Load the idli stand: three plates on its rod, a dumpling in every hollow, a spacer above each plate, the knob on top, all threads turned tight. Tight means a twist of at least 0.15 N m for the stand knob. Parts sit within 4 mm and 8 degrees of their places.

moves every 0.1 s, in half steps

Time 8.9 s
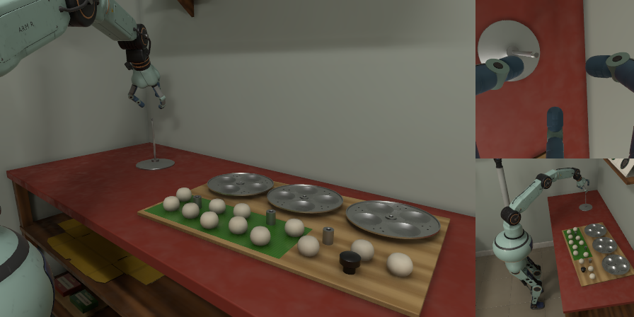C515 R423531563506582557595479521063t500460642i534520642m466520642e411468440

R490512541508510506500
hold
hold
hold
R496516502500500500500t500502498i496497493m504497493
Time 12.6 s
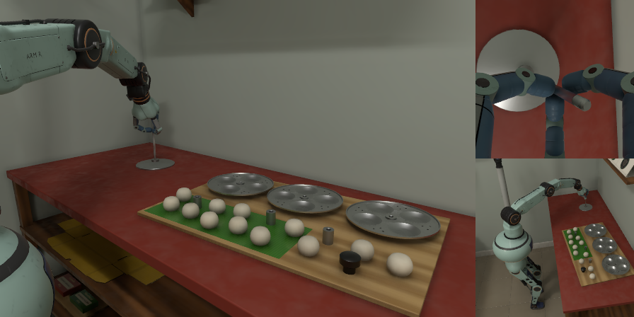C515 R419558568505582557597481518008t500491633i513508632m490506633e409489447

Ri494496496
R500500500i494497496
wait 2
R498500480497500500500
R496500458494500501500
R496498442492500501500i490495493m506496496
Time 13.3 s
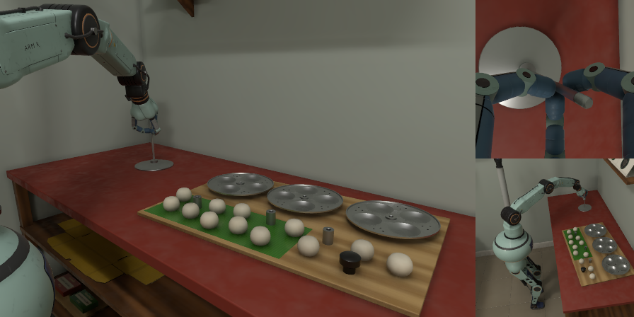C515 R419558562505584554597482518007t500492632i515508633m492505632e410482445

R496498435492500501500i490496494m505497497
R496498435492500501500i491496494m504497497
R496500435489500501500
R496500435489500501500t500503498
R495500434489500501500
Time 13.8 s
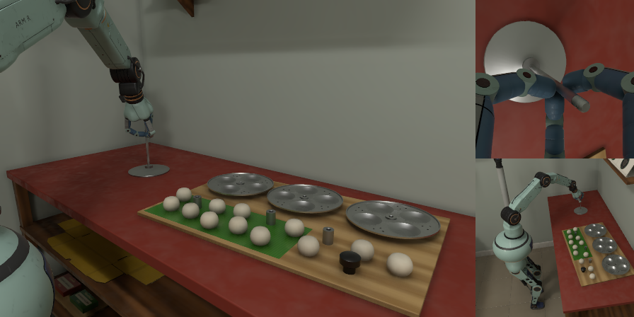C515 R418558544505588547597484520006t500492632i514508633m493504632e410464439

R495500434489500501500m505497496
R496500435489500501500t500504497m506497496
R496500435489500501500i492496495m505497496
R495500437489500501500t500503498i493496495m504498497
R496500435490500502500i492495495m504497497
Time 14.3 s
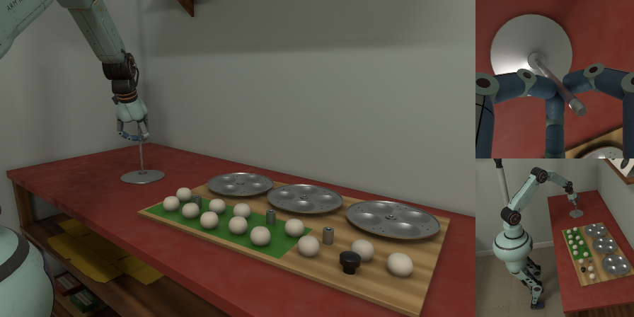C515 R417558527504592538597487521005t500493631i514508633m494504631e410452432

R496500435492500501500i493496495
R496500435490500500500t500504498i492495495m504497497
R495500434489500501500t500504497i491495494m505497496
R495500434489500501500t500505496i490494493m506496495
R496500435489500501500
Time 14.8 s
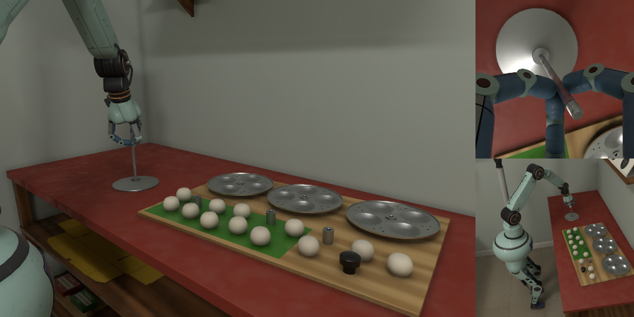C515 R417558509503595530597490523004t500493631i514508633m494504631e410443424

R496500435489500501500
R498500436489500501500t500504498i492495495m504497497
R497500438489500501500t500504497i491495494m505496496
R497500438492500501500t500505497
R496500445492500501500
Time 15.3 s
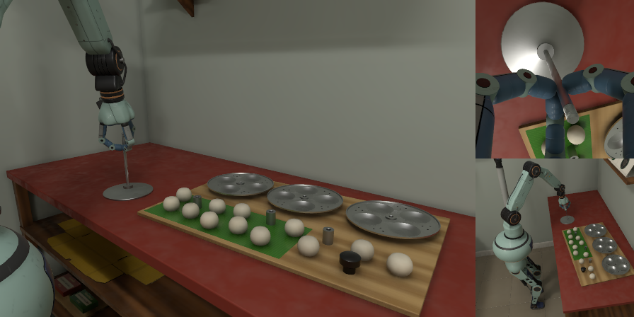C515 R416558492503598521597492523004t500493631i514508632m494504631e411436417

R497500456492500501500t500503498i494496497m503498497
R499500476t500501499i498499499m501499499
Rt500499500i501500500m499501500
Rt500496500i503502500m497502500
Rt500494500i504502500m495503500
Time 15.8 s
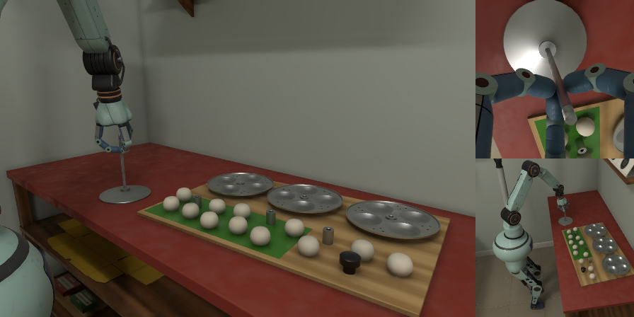C515 R416558487502598518597494524008t500491631i516509632m493505631e411434415

Rt500488501i509505500m489506501
Ri506504500
Ri502501500m492504502
Rt500497500i497498500
hold
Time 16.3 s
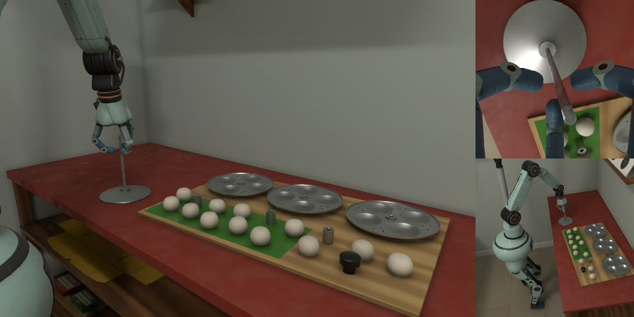C515 R416558487502598518597493524027t500480632i520512632m483510632e410434415

R500494500t500494500i503501500m494503500
R500462500t500487504i514508507m485509507
R500430500t500484507
R498416499m489506506
R499420502t500494504i506503504m494503504
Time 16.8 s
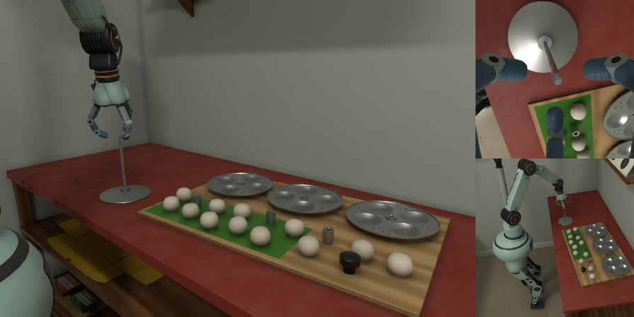C515 R416543487502598519597493524058t500463639i532519639m468519639e410429408

R491432511489500501500t500497503i503502503
R484446523479500504500t500497503m498501502
R479456529475500503500t500499501
R481462526477500502500
R489476514487502503500
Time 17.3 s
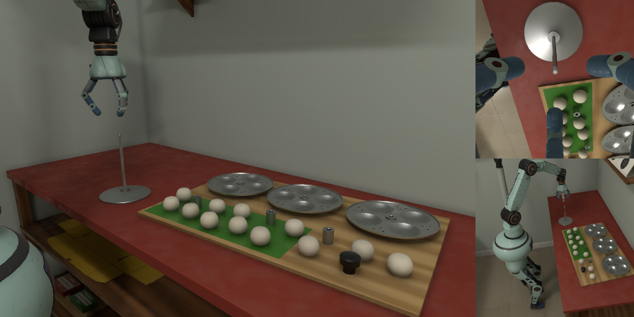C515 R411530492500600501597499524063t500462641i535520642m465520642e408431411

Rt500499500
Rt500498501
hold
R504504501t500502499i495497493m505497493
R530514501498502499500t500510494i489494491m511494491
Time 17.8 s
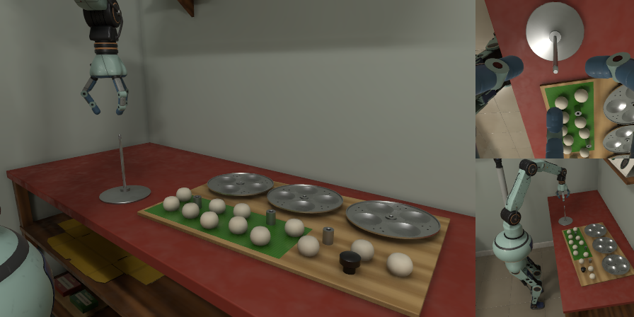C515 R412530492500600501597500524059t500461641i532518639m468518639e408432412

R561526501498504499500t500513491i490494492m510494492
R584536501500506500500i497498496m503498496
R594540502500508500500i498499499m502499499
R595542500500508500500t500499502i497498498m503498498
R598544500500508500500t500493506i493496497m507496497
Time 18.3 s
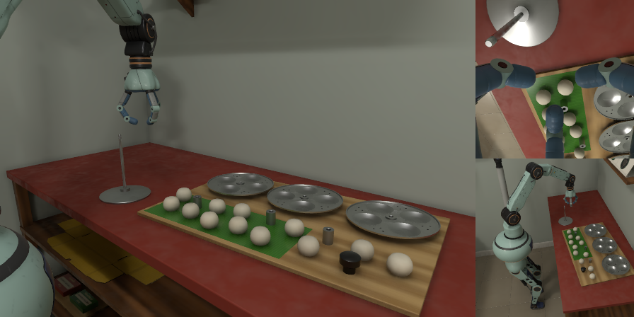C515 R436540493500600500599500517039t500472635i524514632m476514632e417438417

R599544498500508500500t500494503i499499500m501499500
R597544499501508498500t500503496i500500501
R595544497501508498500t500505495
R595544497501508498500
R597546499500510500500i501501500
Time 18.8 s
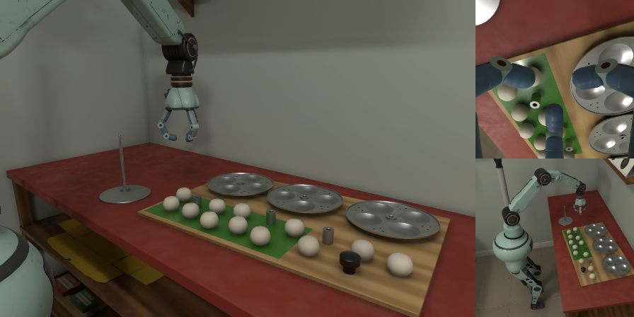C515 R462553493499600500600501509038t500472633i523513633m477513632e431448422

R597546499500510500500
R598546497500508497500
R597542499500508497500
R597542499501508498500
R597542499501508498500
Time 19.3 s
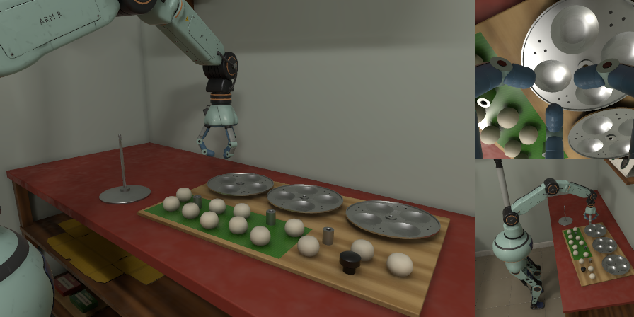C515 R489565493499600499600501501038t500472633i523514633m477513632e445465426

R585538500501506498500
R567530500501504498500
R538516500
hold
hold
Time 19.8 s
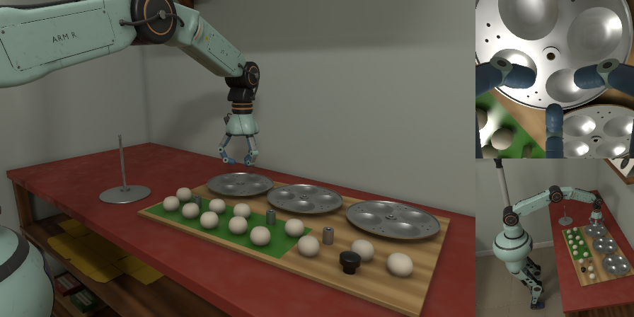C515 R501570493500600500600500499038t500472633i523514633m477513632e453478427

hold
R496522502500502500500
R490544502
R490554502
R496548502t500501500
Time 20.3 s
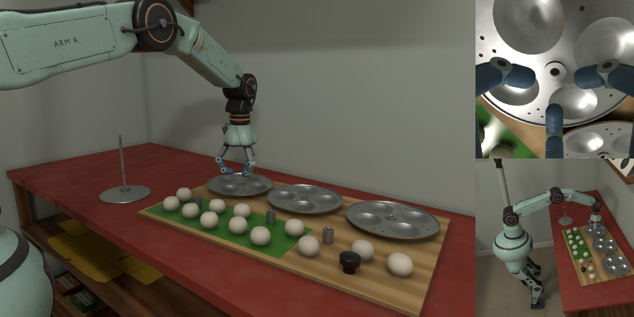C515 R499579494500600500600500498038t500472633i523514633m477513632e453482428

R500542500t500503498i496498498m504498498
R500530500t500503500i497498500m503499500
R500516500t500503499i495497498m505498498
R500504500t500501501i499499501m500500501
Rt500502499i496498499m504498499
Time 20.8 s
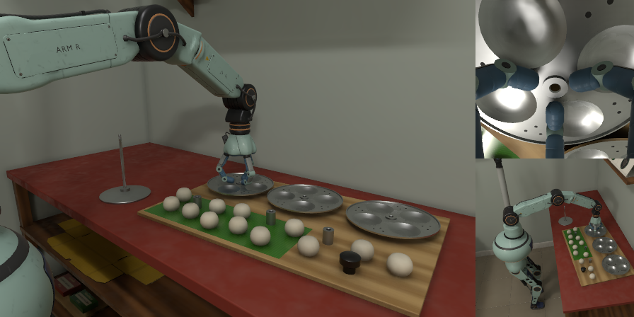C515 R499584494500600500600500498031t500476632i520511632m480512632e454486429

Rt500503500i497498501m503498501
Rt500504500
Rt500504501i497498501m503498501
Rt500504501i496498501m504498501
Rt500504500i496498500m504498500
